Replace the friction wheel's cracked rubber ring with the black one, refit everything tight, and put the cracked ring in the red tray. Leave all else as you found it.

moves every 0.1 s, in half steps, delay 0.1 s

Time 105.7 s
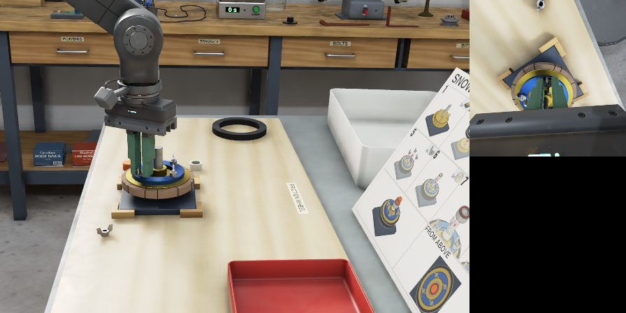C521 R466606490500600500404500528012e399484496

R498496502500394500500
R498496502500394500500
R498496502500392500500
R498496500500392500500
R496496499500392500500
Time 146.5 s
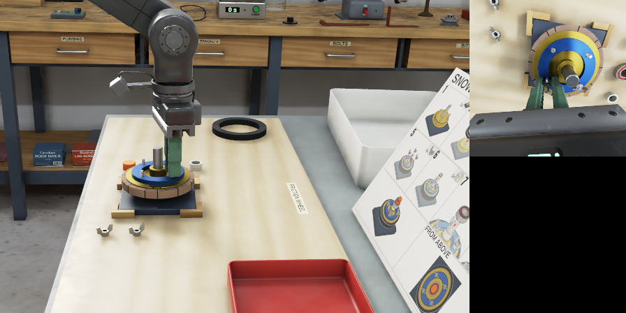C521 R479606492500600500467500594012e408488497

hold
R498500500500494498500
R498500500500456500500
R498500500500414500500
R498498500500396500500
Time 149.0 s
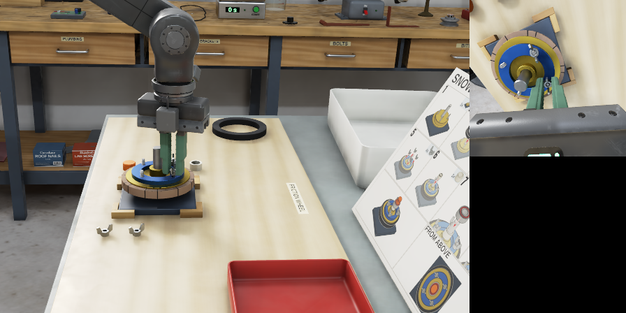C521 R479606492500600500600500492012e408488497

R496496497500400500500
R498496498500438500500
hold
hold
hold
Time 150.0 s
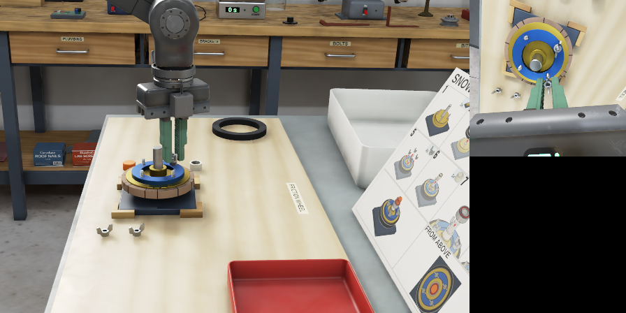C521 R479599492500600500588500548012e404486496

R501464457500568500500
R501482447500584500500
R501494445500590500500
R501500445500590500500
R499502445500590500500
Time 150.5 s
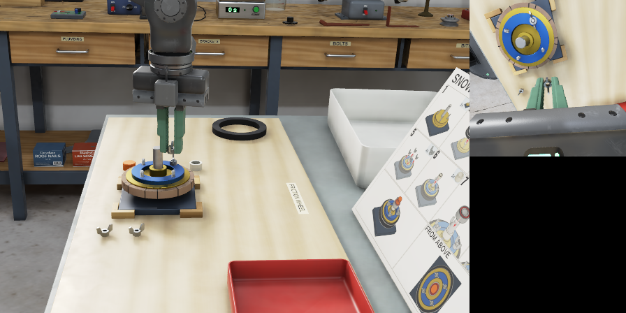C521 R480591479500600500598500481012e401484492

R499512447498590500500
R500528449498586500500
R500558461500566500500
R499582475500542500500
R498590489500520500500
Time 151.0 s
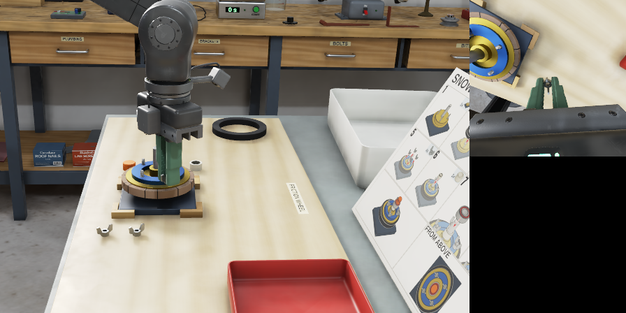C521 R480601467500600500560501420012e406487486

R496586497
R498568500
R498546502
R498524502
R498510502
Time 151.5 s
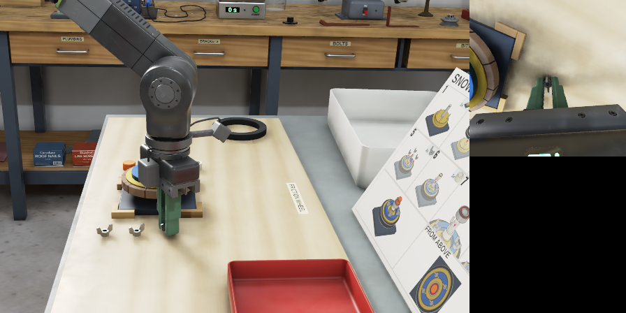C521 R480620466500600500556501417012e418494485

hold
hold
R498500500500500500510
R498500500500500500508
hold
hold
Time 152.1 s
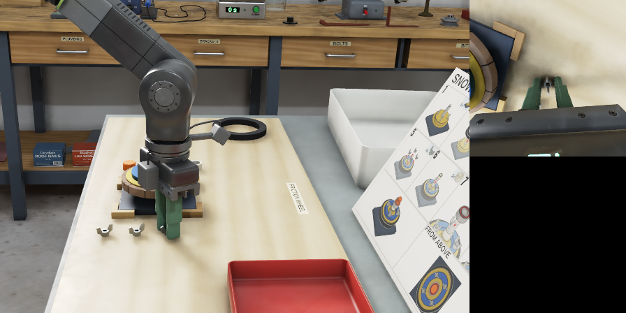C521 R480620466500600500556501417022e419495485

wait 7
R500500502
hold
hold
hold
R498486502
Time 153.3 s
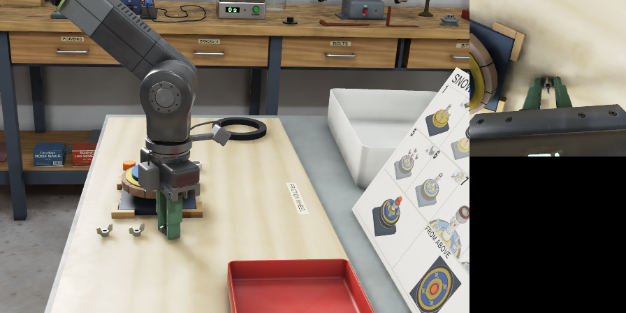C521 R480621466500600500556501417020e419495485

R498476502
R498474500
R498474500
R500454500
R497430504500504500500
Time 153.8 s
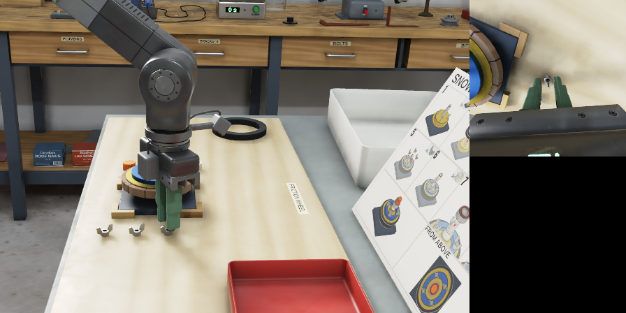C521 R480616466500600500556500417020e416493485

R496412511500520500500
R497408524500542500500
R498428538500568500500
R496456550500588500500
R494478556500596502500
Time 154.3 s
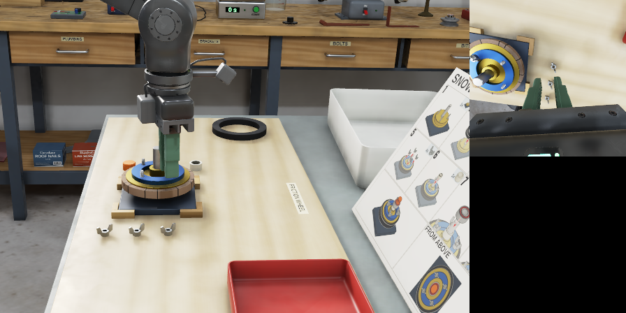C521 R480595471500600500528500404020e404486488

R494490556500598500500
R495496554500598500500
R495498554502600500500
R495498554502600500500
R495498554500598498500
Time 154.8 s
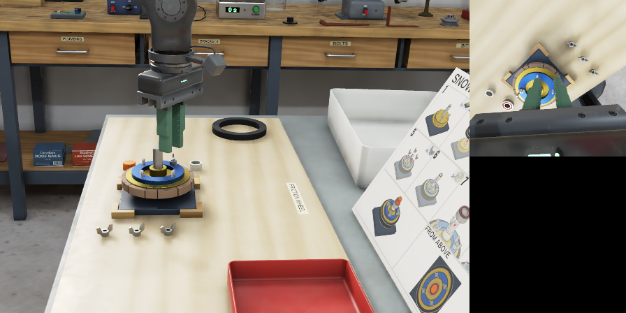C521 R479592486500600500440500420020e401484493

R493500554500598498500
R493502554500600500500
R495508554500598500500
R496518550500590500500
R495536532502558500500
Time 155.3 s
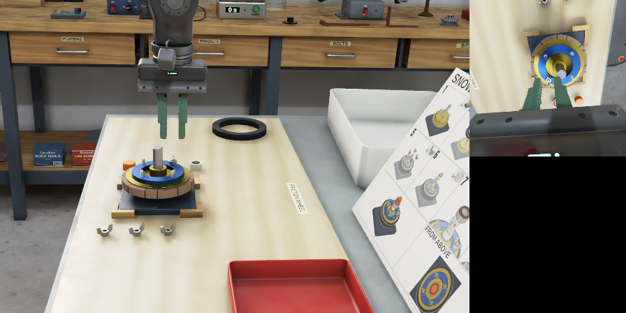C521 R478593501500600499400500500020e400484499

R498550512502524498500
R498536502
hold
R498498500500500500500
hold
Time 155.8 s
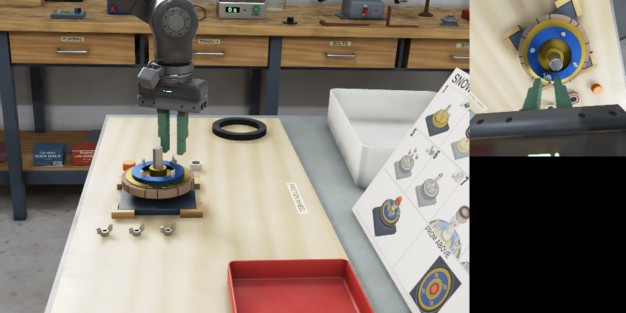C521 R478601505500600500404500527020e403486502

hold
R498516498
R498530498500502500500
R498528498
R498514500
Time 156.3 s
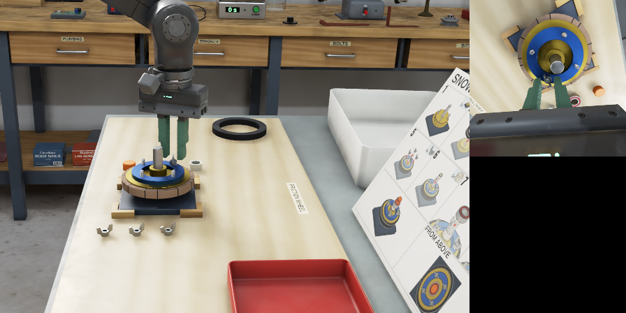C521 R478604505500600500404500527020e406488502

R496504499
hold
hold
R498500500500500500480
hold
hold
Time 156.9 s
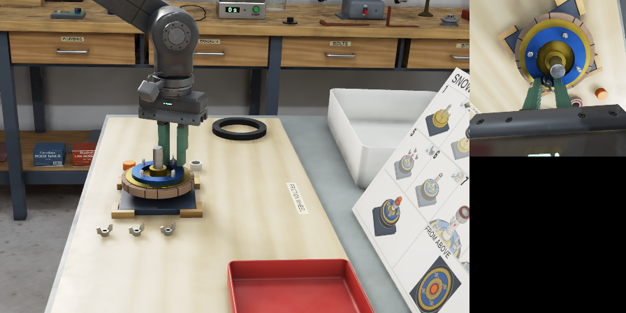C521 R478607505500600500404500528020e407488502

hold
R498498500
hold
R498498500500492500500
R498498500500456500500
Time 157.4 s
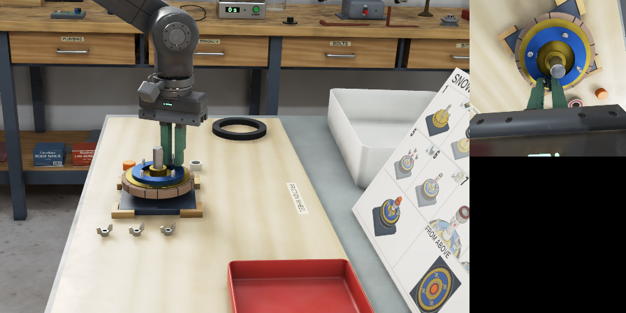C521 R478607505500600500404500527011e407488503

R498498500500418500500
R498498500500400500500
R498498500500396500500
R498498500500396500500
R498498500500396500500
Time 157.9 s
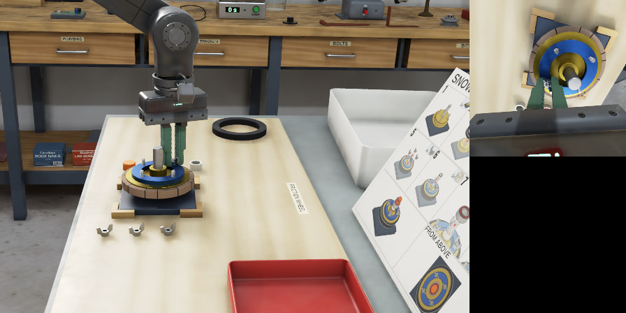C521 R478607505500600500409500458011e407488503

R498498500500396500500
R498498500500398500500
R498496500500398500500
R498496500500396500500
R498496500500396500500
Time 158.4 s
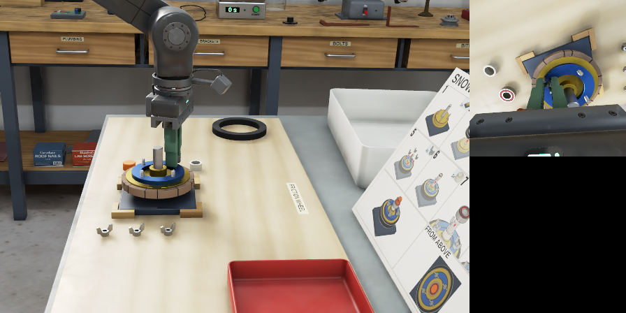C521 R478607505500600500483500401011e407488503

R498496500500396500500
R498496500500396500500
R498496500500396500500
R498496500500398500500
R498496500500398500500
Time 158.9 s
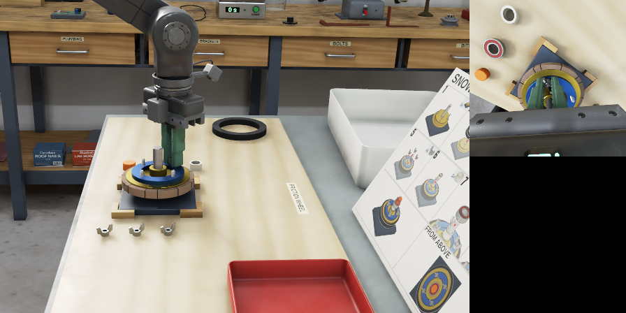C521 R478607505500600500579500439011e407488502

R498496500500396500500
R498496500500396500500
R498496500500396502500
R498496500500396500500
R498496500500396500500
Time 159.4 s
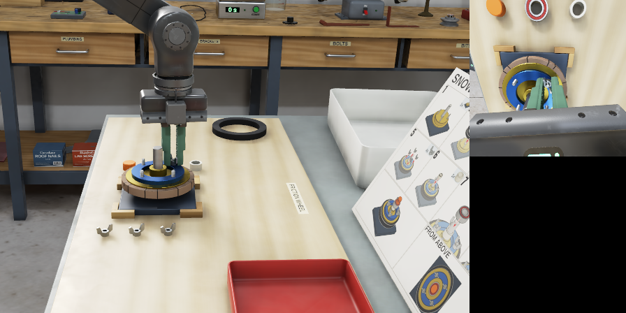C521 R478607505500600500598500522011e407488503

R498496500500398500500
R498496500500398500500
R498496500500396500500
R498496500500396500500
R498496500500404500510
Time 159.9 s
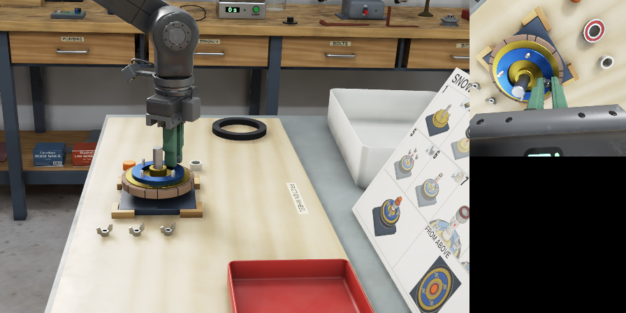C521 R478607505500600500527500596011e407488503

R498496500500440500509
R498496500500478500500
hold
R498496500500502500500
R498480500500508500500
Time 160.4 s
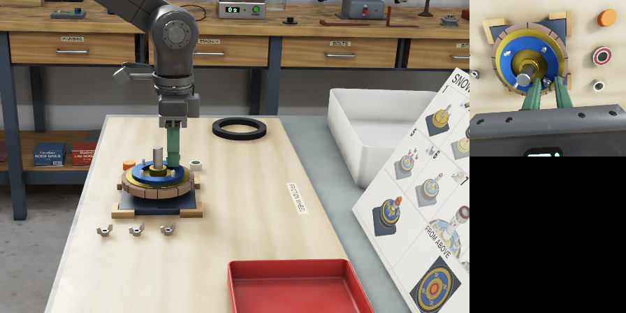C521 R478606505500600500490500600021e406488502

R498464500500522500500
R498472500500554500500
R498490500500586500500
R500500500500600500500
R498500500500602500500
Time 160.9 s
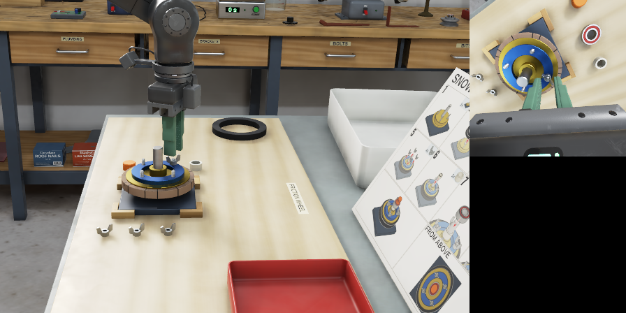C521 R478601505500600500529500596020e404487502

R498498500500604500500
R496498499500604500500
R498498500500604500500
R498498500500602500500
R498500500500602500500
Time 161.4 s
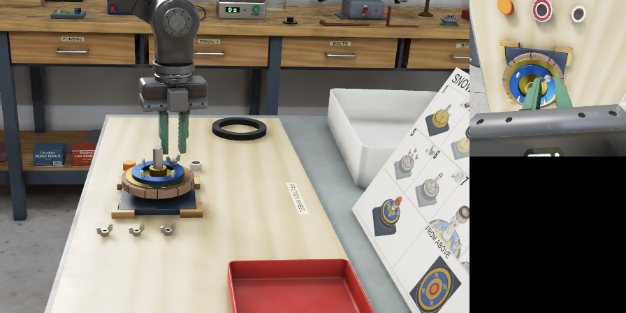C521 R478601505500600500598500520020e404487502

R496500499500604500500
R498498500500604500500
R498498500500602500500
R498498500500602500500
R498498500500604500500
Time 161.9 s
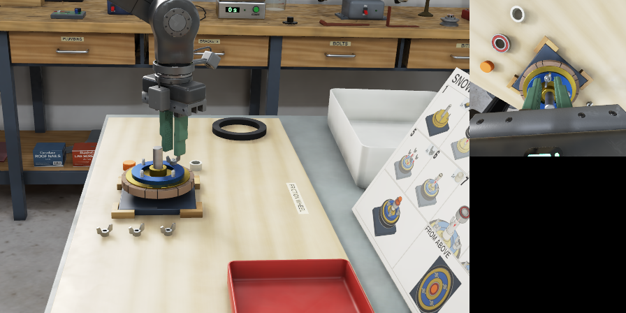C521 R478601505500600500572500430020e404487502

R498498500500604500500
R498498500500604500500
R498500500500602500500
R498500500500602500500
R498498500500604500500
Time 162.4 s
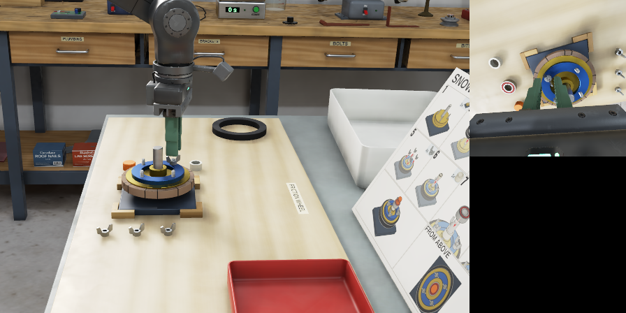C521 R478601505500600500482500402020e404487502

R498498500500604500500
R498498500500602500500
R498498498500602500500
R498498498500604498500
R496498499500604498500
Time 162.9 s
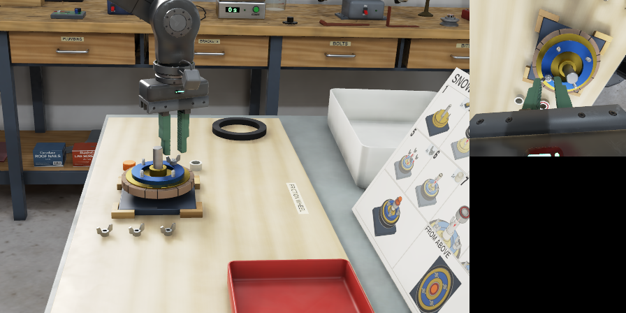C521 R478601505500600500408500460020e404487502

R496498499500604500500
R498498500500602500500
R500500500500602500500
R498500500500604500500
R498498500500604500500
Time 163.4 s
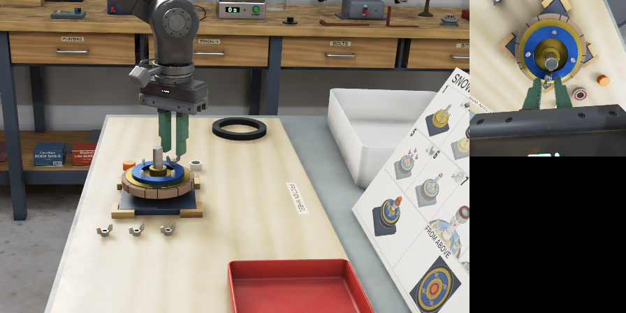C521 R478601505500600500416500554020e404487502

R498498500500596500500
R498498500500560500500
hold
hold
hold
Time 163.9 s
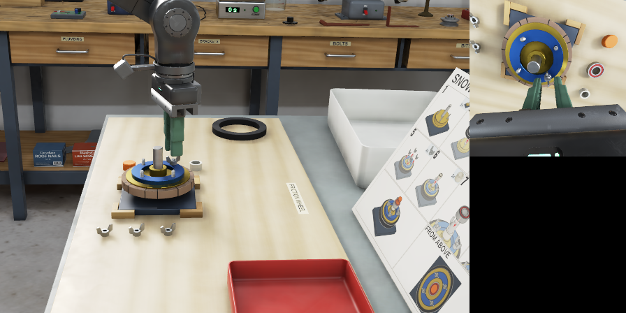C521 R478601505500600500457500590020e404487502

R496514499500500498500
R496526499
R498524500
R498514500
hold
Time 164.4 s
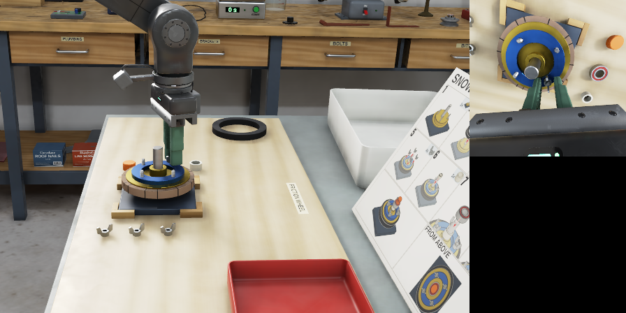C521 R478606505500600500457500590020e406488502

hold
R498498500500500500480
hold
hold
hold
hold
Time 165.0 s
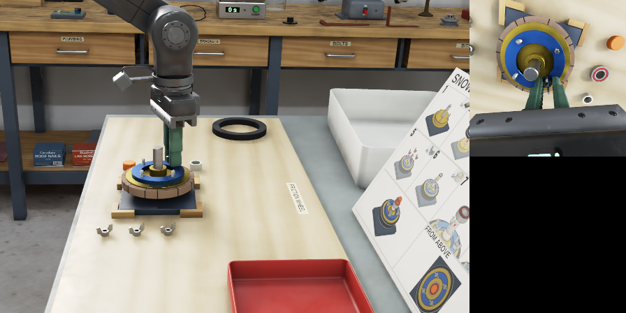C521 R478606505500600500457500590012e406488502

hold
R498500500500492500500
R498500500500456500500
R498500500500418500500
R498498500500400500500
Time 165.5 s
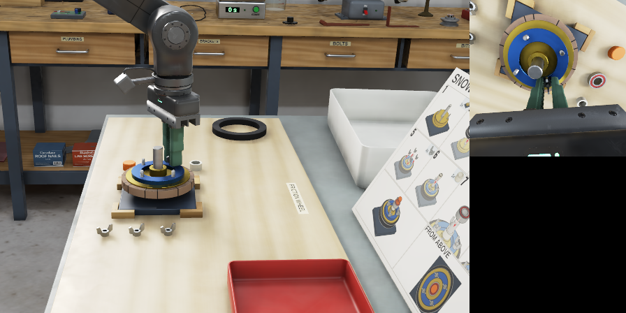C521 R478606505500600500445500583012e406488502

R498498500500396500500
R498498500500394500500
R498498500500396500500
R498498500500396500500
R498498500500396500500
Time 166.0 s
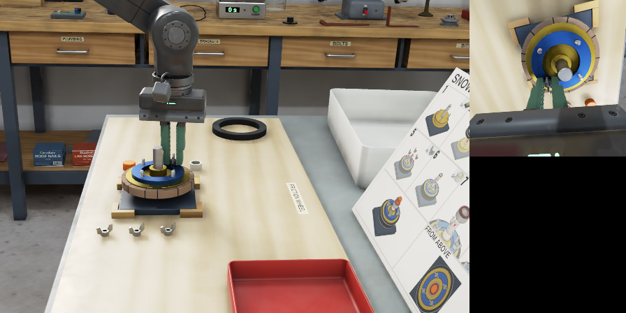C521 R478606505500600500400500502012e406488502

R498498500500396500500
R498498500500394500500
R496498499500394500500
R496498499500396500500
R496498499500396500500
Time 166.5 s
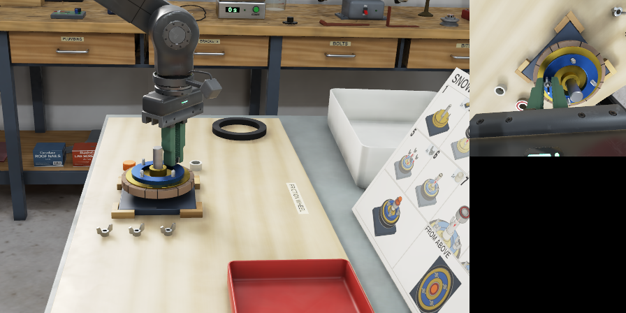C521 R478606505500600500452500412012e407488502

R496498499500396500500
R496498499500396500500
R496498499500394500500
R496498499500394500500
R496498499500396500500
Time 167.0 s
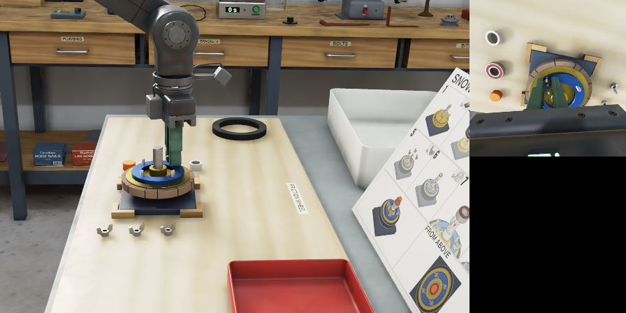C521 R478606505500600500548500412012e406488502

R496498499500396502500
R496498499500396502500
R496498499500396500500
R496498499500396500500
R496498499500394500500
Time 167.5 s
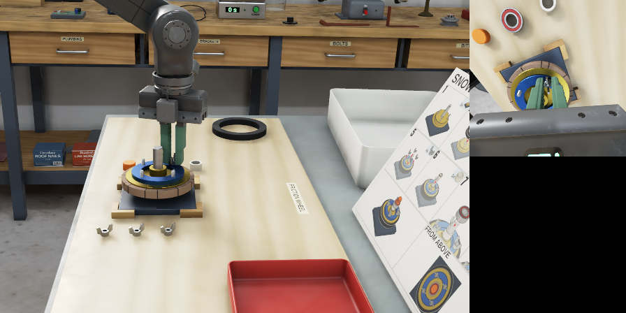C521 R478606505500600500600500491012e406488503

R496498499500394500500
R498498498500396500500
R498498498500396500500
R498498500500396500500
R498498500500396500500
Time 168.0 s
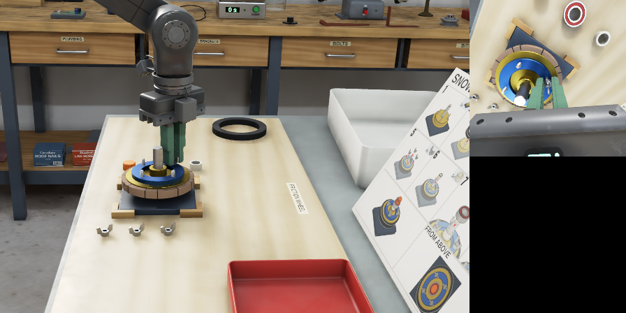C521 R478606505500600500562500578012e406488502

R498498500500396500500
R498498500500402500510
R498498500500438500508
hold
hold
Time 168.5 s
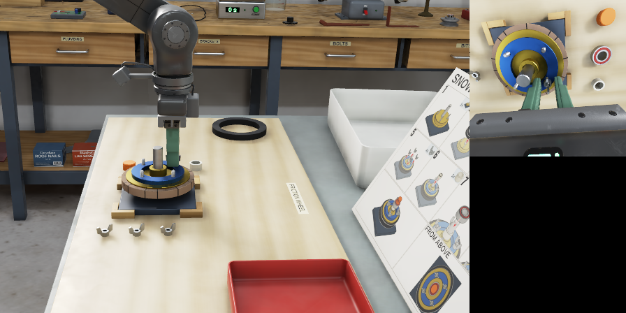C521 R478606505500600500491500600022e406488502

R498496500
R498480500500508500500
R498464500500522500500
R498472500500554500500
R498490500500586500500
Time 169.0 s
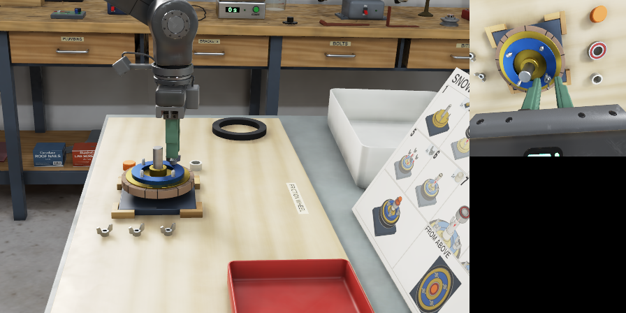C521 R477601505500600500504500600020e404487502

R500498500500600500500
R498498498500602500500
R498498498500602500500
R498500500500604500500
R498500500500604500500
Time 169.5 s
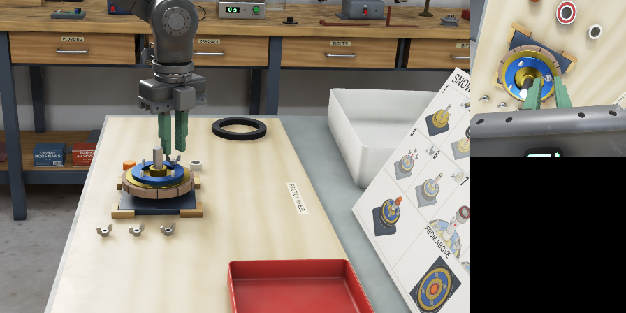C521 R478601505500600500583500556020e404486502

R498498500500602500500
R496498499500602500500
R498498500500604500500
R498498500500604500500
R498498500500604500500
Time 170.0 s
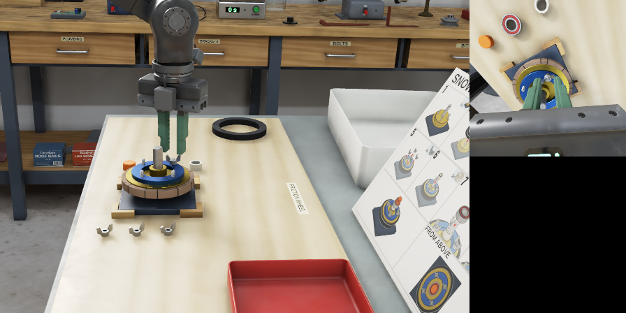C521 R478601505500600500593500462020e404487502

R496500499500604500500
R498500500500602500500
R498498500500602500500
R498498500500604500500
R498498500500604500500
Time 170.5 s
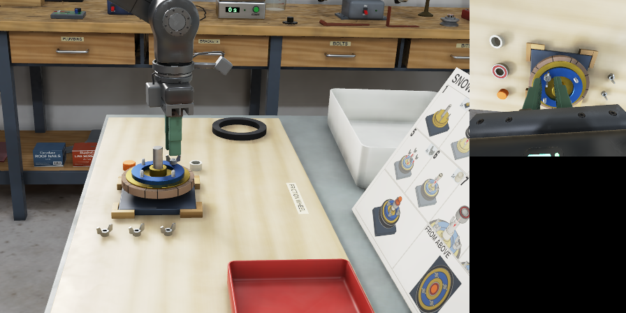C521 R478601505500600500521500402020e404487502

R498498500500602500500
R498498500500602500500
R498498500500604498500
R498500500500604498500
R498500500500602500500
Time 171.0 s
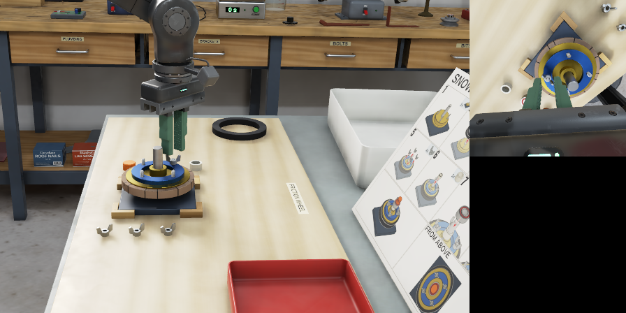C521 R478601505500600500430500428020e404487502

R498498500502602500500
R498498500500604498500
R496498499500604500500
R498498500500602500500
R500498500500604500500
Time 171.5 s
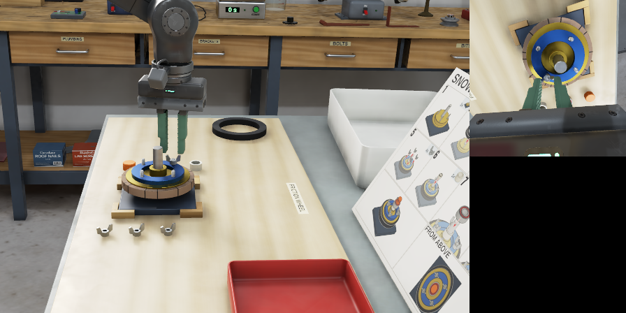C521 R477601505500600500400500508020e404486502

R498498500500604500500
R498498500500602500500
R496500499500596500500
R498500500500560500500
R498498500
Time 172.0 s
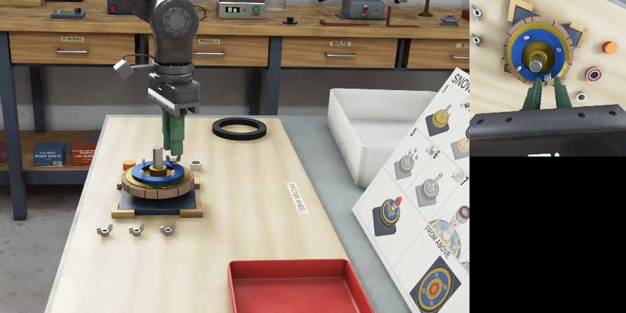C521 R478601505500600500454500589020e404487502

hold
R496498499498500498500
hold
R498498500500500500500
hold
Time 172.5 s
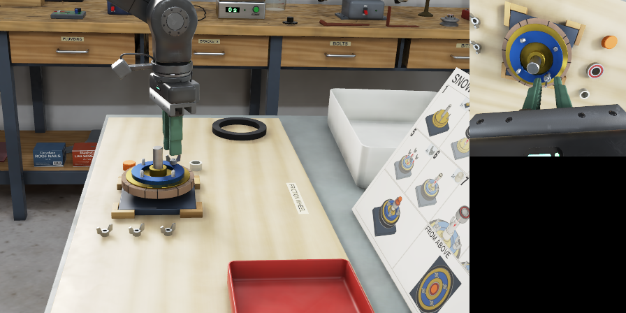C521 R477601505501600499457501590020e403486502

hold
R498514500
R498528498
R498526498
R498514500
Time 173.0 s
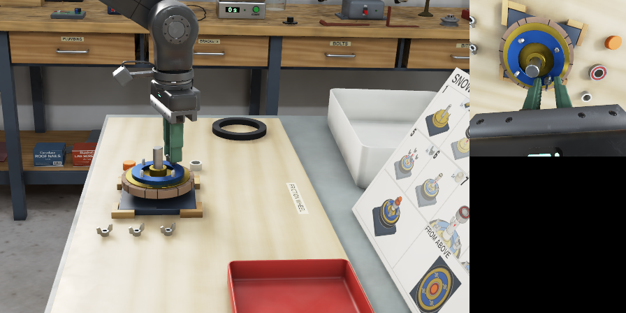C521 R478605505500600500457500590020e405487502

R498504500
R498500500
R498500500500500500480
hold
R498498500
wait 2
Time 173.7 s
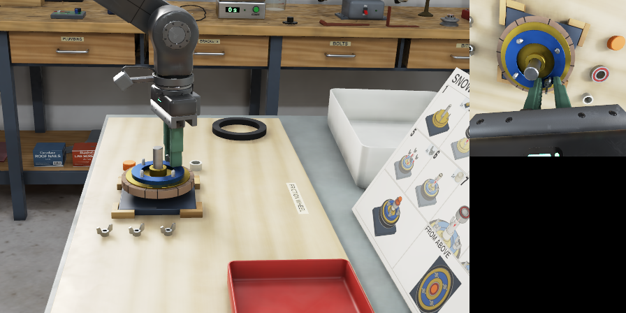C521 R478606505500600500457500590012e406488502

hold
R498498500500494500500
R498498500500456500500
R498498500500416500500
R498498500500400500500
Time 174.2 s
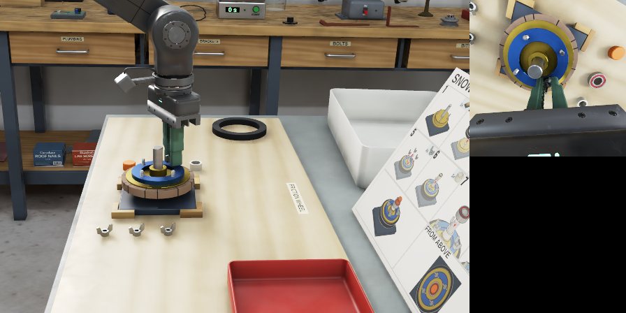C521 R478606505500600500438500578011e406488502

R498498500500396500500
R498498500500396500500
R498498500500396500500
R498498500500396500500
R498498500500394500500
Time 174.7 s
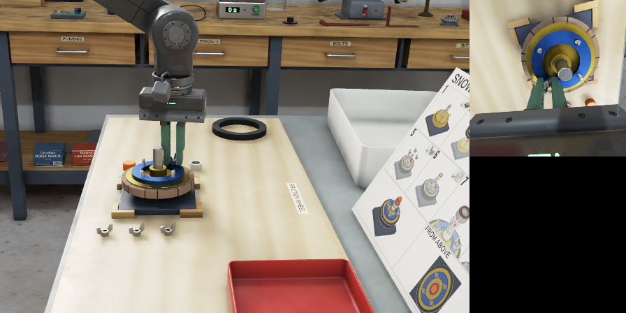C521 R478606505500600500400500492011e406488502

R498498500500394500500
R498498500500396500500
R498498500500396500500
R498498500500396500500
R498498500500396500500
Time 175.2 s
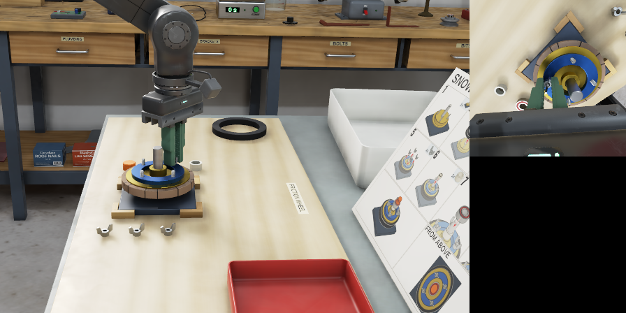C521 R478606505500600500452500412011e406488502

R498498500500396500500
R498498500500394500500
R498498500500394500500
R498498500500396500500
R498498500500396500500
